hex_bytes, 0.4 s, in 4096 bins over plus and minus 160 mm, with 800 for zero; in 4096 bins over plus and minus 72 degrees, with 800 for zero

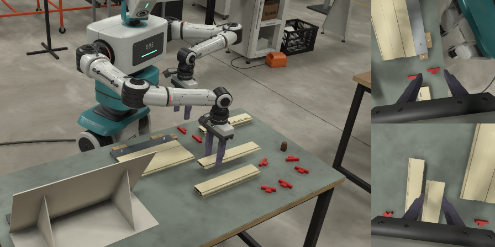R 179 933 1344, 0 100 -1, -57 1 82, 55. L 56 908 1642, 0 100 0, -57 0 82, 68. Base. Camera 1006, 4 50 86, 100 -8 0

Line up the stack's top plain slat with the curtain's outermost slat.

51CB9089C7FC7FB810A8B80080080080080080078E800800800
